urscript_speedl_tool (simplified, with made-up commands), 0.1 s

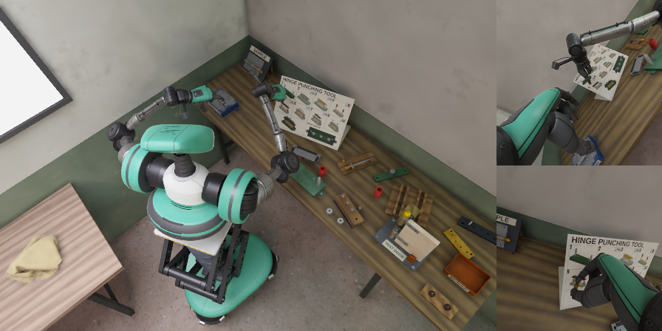R -14 1212 1153, -17 95 27, 87 1 49, 5, tips 16 33 125, 15 61 126, 7 45 65, -10 42 58, -22 41 52. L -288 1127 1062, 24 93 29, -90 33 -30, 54, tips 15 1 124, 15 -93 125, 6 -44 74, -10 -40 66, -22 -39 59. Base. Camera 1402, -10 84 54, 99 11 0

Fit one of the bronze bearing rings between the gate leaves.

right: speedl(in_tool([0.005, -0.001, 0.000, 0.00, 0.00, 0.00]), a=5)
right: rq_move(255)
right: set_thumb([0.000, 0.000, 0.000])
right: set_index([0.000, 0.000, 0.000])
right: set_middle([0.000, 0.000, 0.000])
right: set_ring([0.000, 0.000, 0.000])
right: set_little([0.000, 0.000, 0.000])
left: speedl(in_tool([0.000, 0.000, 0.000, 0.00, 0.00, 0.00]), a=5)
left: rq_move(111)
left: set_thumb([0.000, 0.000, 0.000])
left: set_index([0.000, 0.000, 0.000])
left: set_middle([0.000, 0.000, 0.000])
left: set_ring([0.000, 0.000, 0.000])
left: set_little([0.000, 0.000, 0.000])
set_base([0.031, 0.049, 0.58])
